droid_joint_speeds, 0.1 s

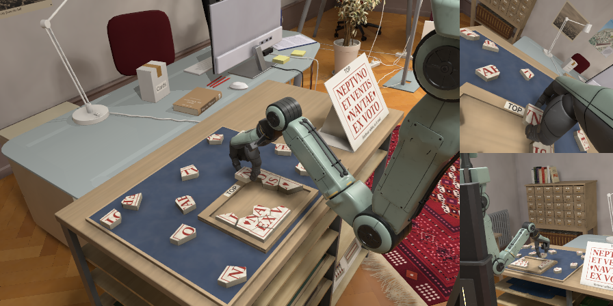R joints 32 5 122 0 -89 0, 510 -243 82, 1 0 -100, 85 -53 1, 26, tips 19 26 148, 19 87 150, 8 54 76, -13 51 67. Torso joints 675. Base. Camera 239 681 777, 27 -79 -55, -96 -29 -5

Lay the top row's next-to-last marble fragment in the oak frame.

[0.11, -0.10, 0.02, 0.10, 0.05, -0.15, 0.91, 0.000, 0.000, 0.000, 0.000, 0.000, 0.000, 0.000, 0.000, 0.000, 0.000, 0.000, 0.000, 0.000, 0.000, 0.000, 0.00]
